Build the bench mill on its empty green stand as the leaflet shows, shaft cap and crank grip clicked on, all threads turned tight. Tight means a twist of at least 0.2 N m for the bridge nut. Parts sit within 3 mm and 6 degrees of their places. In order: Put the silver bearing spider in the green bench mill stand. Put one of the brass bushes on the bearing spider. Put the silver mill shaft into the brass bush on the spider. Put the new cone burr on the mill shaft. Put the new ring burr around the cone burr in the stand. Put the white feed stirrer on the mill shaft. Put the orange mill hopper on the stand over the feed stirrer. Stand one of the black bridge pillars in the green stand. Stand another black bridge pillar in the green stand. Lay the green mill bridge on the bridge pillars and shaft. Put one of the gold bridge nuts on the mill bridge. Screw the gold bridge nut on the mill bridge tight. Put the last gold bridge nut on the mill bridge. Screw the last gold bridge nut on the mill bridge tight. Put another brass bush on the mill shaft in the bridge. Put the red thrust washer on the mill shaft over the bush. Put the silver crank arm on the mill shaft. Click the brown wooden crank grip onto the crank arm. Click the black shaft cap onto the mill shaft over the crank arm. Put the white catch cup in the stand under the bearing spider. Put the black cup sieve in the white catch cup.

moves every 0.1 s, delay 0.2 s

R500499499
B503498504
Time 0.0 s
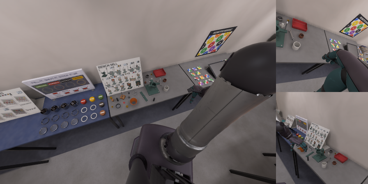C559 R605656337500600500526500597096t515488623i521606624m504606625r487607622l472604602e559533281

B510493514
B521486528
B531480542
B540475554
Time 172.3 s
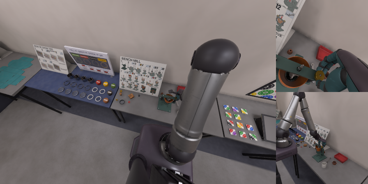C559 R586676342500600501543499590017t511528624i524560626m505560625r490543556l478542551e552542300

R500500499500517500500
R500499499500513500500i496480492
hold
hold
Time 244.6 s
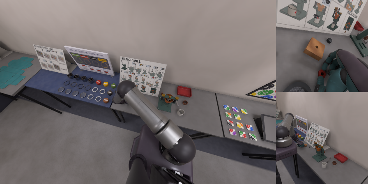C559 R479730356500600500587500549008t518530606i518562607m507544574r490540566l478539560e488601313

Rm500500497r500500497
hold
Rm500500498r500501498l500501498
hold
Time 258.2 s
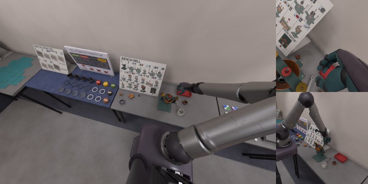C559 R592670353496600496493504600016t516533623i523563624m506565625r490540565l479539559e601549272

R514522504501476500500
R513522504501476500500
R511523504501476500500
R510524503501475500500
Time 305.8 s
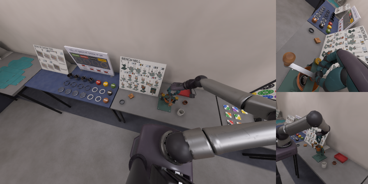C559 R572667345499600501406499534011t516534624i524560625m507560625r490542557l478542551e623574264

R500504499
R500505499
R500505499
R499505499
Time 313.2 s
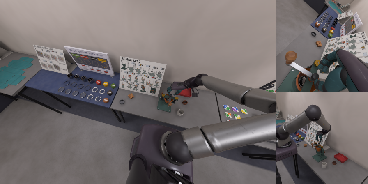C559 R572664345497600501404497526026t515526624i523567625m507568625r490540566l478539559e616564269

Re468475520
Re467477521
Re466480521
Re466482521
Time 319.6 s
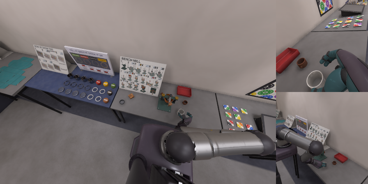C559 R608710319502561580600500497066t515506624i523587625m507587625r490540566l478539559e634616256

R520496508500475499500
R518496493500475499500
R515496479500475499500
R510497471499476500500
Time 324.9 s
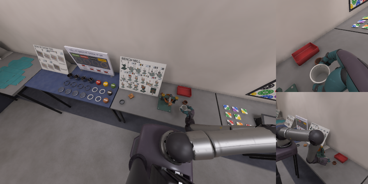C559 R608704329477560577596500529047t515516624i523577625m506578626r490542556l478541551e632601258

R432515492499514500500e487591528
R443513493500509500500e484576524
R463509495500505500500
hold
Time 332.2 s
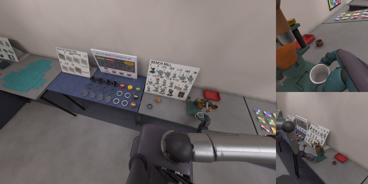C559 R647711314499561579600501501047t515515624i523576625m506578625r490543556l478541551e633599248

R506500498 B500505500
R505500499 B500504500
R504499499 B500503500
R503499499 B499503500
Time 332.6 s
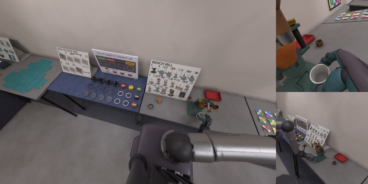C559 R650711314499561579600501501047t515515624i523576625m506578625r490543556l478541551e633599247

Re500501495
R501499499
hold
hold
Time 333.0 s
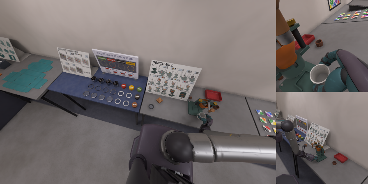C559 R651712314499561579600500501047t515515624i523576625m506578625r490543556l478541551e632599246

hold
hold
R493502502499500500500
R487505504
R483507505498501500500
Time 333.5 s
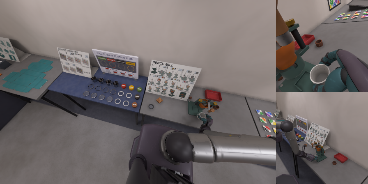C559 R651712314499561579600500501047t515515624i523576625m506578625r490543556l478541551e632599246

R483507505
R488504504
R492502502
hold
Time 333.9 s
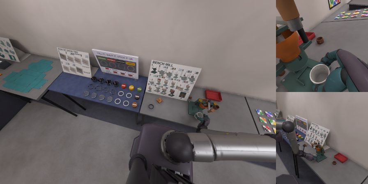C559 R646714315499562578600501500047t515515624i523576625m506578625r490543556l478541551e633601249

hold
hold
R501502507499500500500
R503503515e500506509
R505504523
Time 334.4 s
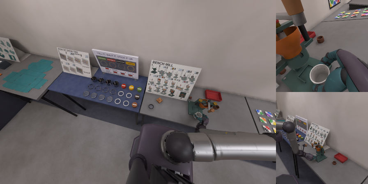C559 R645714316499562578600501500047t515515624i523576625m506578625r490543556l478541551e633602250

R507503526
R507501528500500499500
R507500527
R505499524
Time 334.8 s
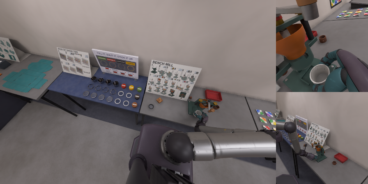C559 R647715322499563578600501500047t515515624i523576625m506578625r490543556l478541551e633603254

R504499519e499503512
R503501513e500504506
R502502508
R501502505
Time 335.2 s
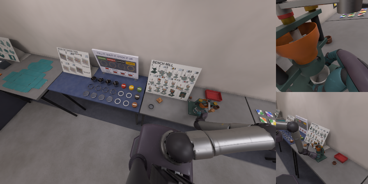C559 R649716330500563578600500500047t515515624i523576625m506578625r490543556l478541551e633604260

R499501502
hold
hold
Rt500509499i499496500m500496499
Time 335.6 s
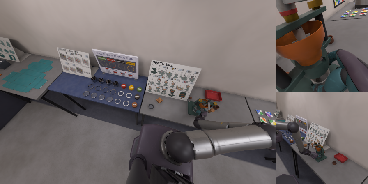C559 R650717332500563578600500500047t515515624i523576625m506578625r490543556l478541551e633605261

Rt499500500i500499500m500499500
Rt500498500i500502500m500502500
Rt500496500i500504500m500504500
Rt500492500i500510500m500509500r500499502l500499501
Rm500508500r501497503l501498505
Rt500496500m500505500r500498506l500499504
Rm500501500r500499504l500499503
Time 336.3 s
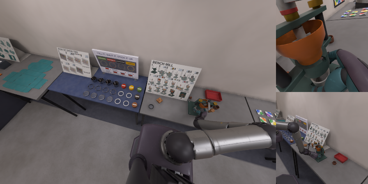C559 R650717332500563578600500500061t515508625i523584626m506585625r490542557l478541551e633605261

R498499496l501499504
R497499489r500500502l501499504
R495498481t500488500i500512500m500512500r500500502
R493498476i500511500r500500502
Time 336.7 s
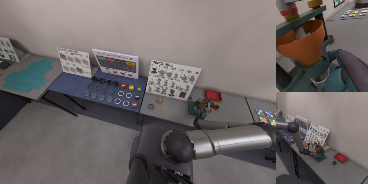C559 R650717332500563578600500500067t515506625i523587625m506588625r490540562l479539557e633605261

R491496471i500509500r500500502l500500501e501495480
R490495466r500500502e501493475
R490493466r500500502
R491494470
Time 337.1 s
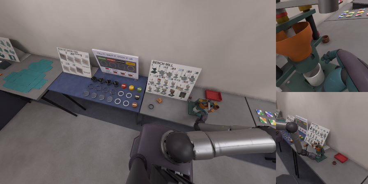C559 R648716324500563578600500500090t515494625i524599626m506599625r490540564l479539559e633604257

R493495478
hold
hold
hold
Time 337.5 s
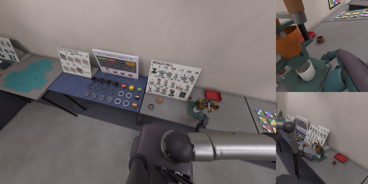C559 R645715315500563578600500500091t515494624i524600626m506599625r490540566l478539559e633602250

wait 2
Ri499501500m500494500
Rt500498499i496503499m499473493
Rt500495499i494504498m499451472
Rt500494499i493504498m500455457
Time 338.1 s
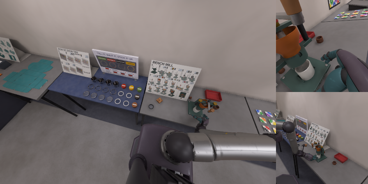C559 R645715314500563578600500500090t515494624i523600626m506598625r490540566l478539559e633602249

Rm502475461
Rm501493481
Rm500498493
Rm500500496
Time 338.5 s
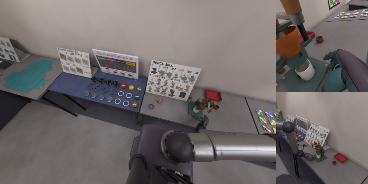C559 R645715314500563578600500500072t515488623i516605624m506545583r490540566l478539559e633602249

hold
hold
hold
hold
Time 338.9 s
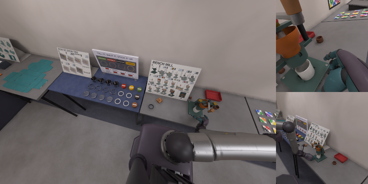C559 R645715314500563578600500500072t515488623i515605624m506544575r490540566l478539559e633602249

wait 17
R489498502t500516502i500482502
R477498506e500505506
R459500512500499500500t500514501e501512512
R446504516500498500500t500503500i500496500e502520516
R438506518500497500500t500505500i500492500m500500499r500500499e502527520
R433508519500496500500t500502499i500499500r500500501e501533524
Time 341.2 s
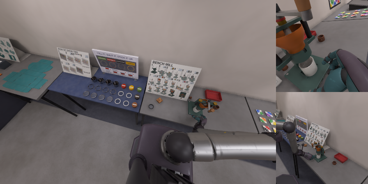C559 R637714317500563578600500501046t515504625i515588626m506544575r490540566l478539559e633604252

R432508519500495500500t500507500i500493500r500500499e499537525
R431509519500494500500t500500499i500504500r500500501e497540527
R432508518500493500500t500499500m500500501e494540530
R432508518500492500500e492540531
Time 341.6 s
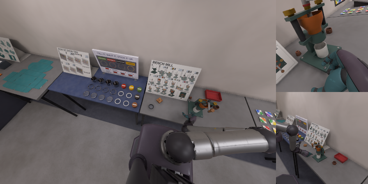C559 R615717323496563577600500505039t515509625i515582626m506544574r490540566l479539559e633616260

R432507517500490500500e489539532
R431506517500489500500e487538532
R431505516500487500500e485534533
R431503515500485500500e483530534
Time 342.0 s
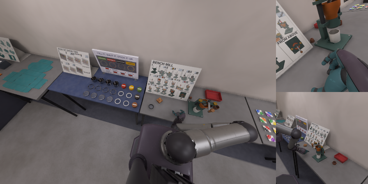C559 R596720328490564577599500513044t515507624i515587626m506544575r490540566l479539559e631626268

R432502514500482500500e482523536
R434499512500479500500e482516535
R440497510500477500500e485504534
R447495507500475500500e487493533
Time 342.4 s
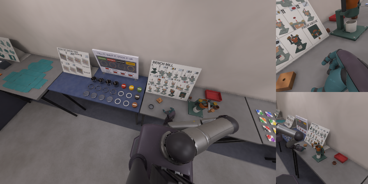C559 R573721333478564574596500529044t515507625i515587626m506544575r490540566l479539559e626636279

R457492504500475500500e485477541
R466491501500474500500e485467541
R475490500500475500500
R483491499499476500500
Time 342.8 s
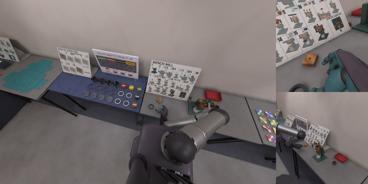C559 R554720336459564565585500553044t515507625i515587626m506544575r490540566l479539559e621636291

R489493499499480500500
R493496499500485500500
R496498500500491500500
hold
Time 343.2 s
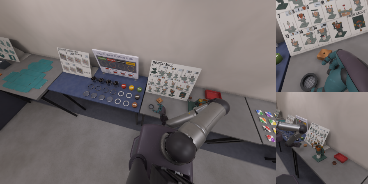C559 R546717336442564550566500575044t515507625i515587626m506544575r490540566l479539559e618622301

R500499499500498500500
hold
hold
hold
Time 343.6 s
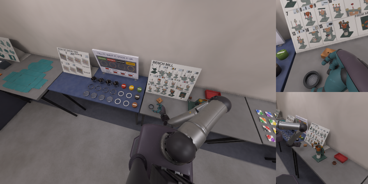C559 R545717336439564547561500579044t515507625i515587626m506544575r490540566l479539559e617621302

R495505503
R490511506
R485516509
R484517510
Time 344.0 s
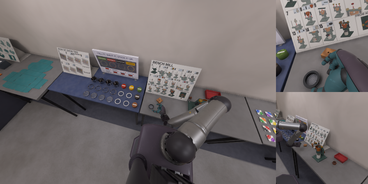C559 R544718336439564547561500579044t515507625i515587626m506544575r490540566l479539559e616622302

R484516511
R486514510e491519506
R490510507
hold
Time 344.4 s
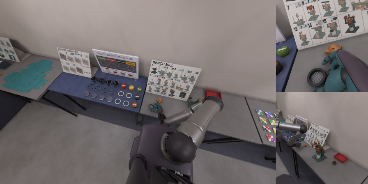C559 R540723340439564547561500579044t515507625i515587626m506544575r490540566l479539559e614627305

hold
Rt500504500i500496500
hold
Rt500504500i500496500
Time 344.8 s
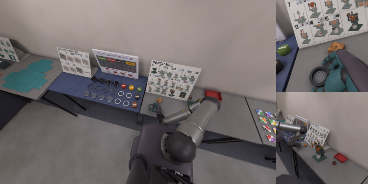C559 R538725341439564547561500579043t515507625i515587626m506544575r490540566l479539559e612631306

Rt500504500i500496500
Ri500495500
Rt500503500i500495500
Rt500503500i500495500
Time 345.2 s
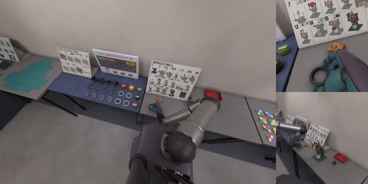C559 R538725341439564547561500579035t515512625i515581626m506544575r490540566l479539559e612631306

Ri500497500m500500499r500500499
Rt501507499i501493499m500500497r500500497l501501498
Rt501508499
Rt501510499i501491499m500500497r500500497l501501497
Rt500510499m500500497r500500497
Rm500500497r500500497l500500498
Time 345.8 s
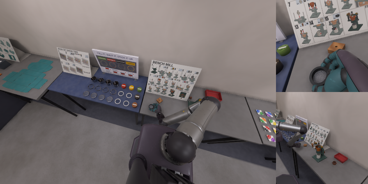C559 R538725341439564547561500579033t515514624i515578625m506544572r490540564l479540558e612630306

Ri500491499m500500497r500500497l500500498
hold
Rm500500497r500501497l500501498
hold
R500495499m500500497r500501497l500501498e497494505
R500487499500501500500e493485512
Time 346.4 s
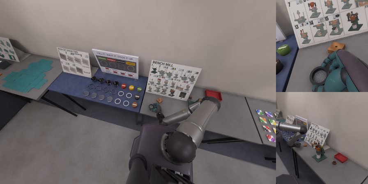C559 R538725341439564547561500579032t515514624i515578625m506544567r490540559l479540554e612630306

R504482500500504500500m500501498r499501498l500501498e493482512
R511480501501507500500e498484505
R525483502501511500500e508486493
R541485502502514501500e517485482
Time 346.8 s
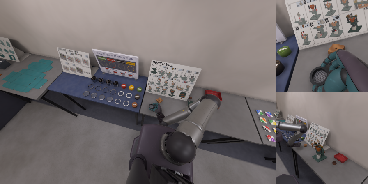C559 R538722341440564547562500578033t515514624i515578625m506544564r490541557l478541552e611627308

R555488501502516501500e523481475
R563491498502516501500e526478470
R566493495501514501500e525478469
R566494491501513501500e522477467
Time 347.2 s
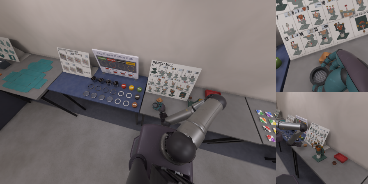C559 R550717342447563556572500569033t515514624i515578625m506545563r490542556l478542551e615622304

R566494488501513500500e520477467
R566495484501512500500e518478466
R565494481501512500500e517477465
R564494479501512500500e515478465
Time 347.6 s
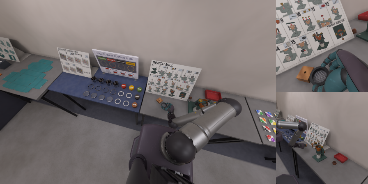C559 R572715341456562565582500557033t515514624i515578625m506545563r490542556l478542551e622614294

R563493477501512500500e513481463
R562494475501512500500e513482459
R562493473501512500500e511484457
R561493472501512500500
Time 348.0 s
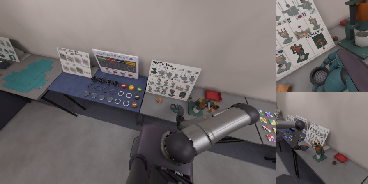C559 R593713335465561571589499545033t515514624i515578625m506545563r490542556l478542551e628607282

R560492470502513500500
R560492469502513500500
R559492469502514500500e503486469
R559493470501515500500e502487471
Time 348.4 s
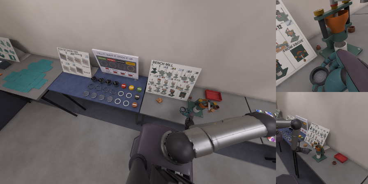C559 R614711326475560576595499532033t515514624i515578625m506545563r490542556l478542551e631601270

R555494474501517500500
R550496482502518500500
R539498491502517499500
R527501501502515499500
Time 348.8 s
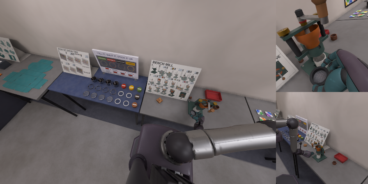C559 R634709317488559580599499516033t515514624i515578625m506545563r490542556l478542551e631597260

R515502505501511499500
hold
R501500503500503500500
hold
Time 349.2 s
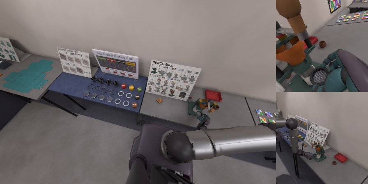C559 R646709316502557582600498499033t515514624i515578625m506545563r490542556l478542551e632598259

R499499500
hold
R499499501
R501500507502500500500
R503500515504500499500t499509499m500500499r500501500
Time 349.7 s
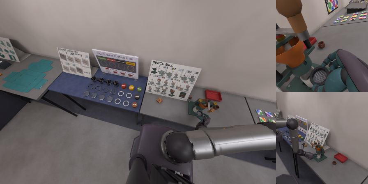C559 R646709317504557582600498496033t515514624i515578625m506545563r490542556l478542551e632598260

R504500521505500499500e501512504
R505500525506500498500
R504500523506500498500
R504500521505500499500
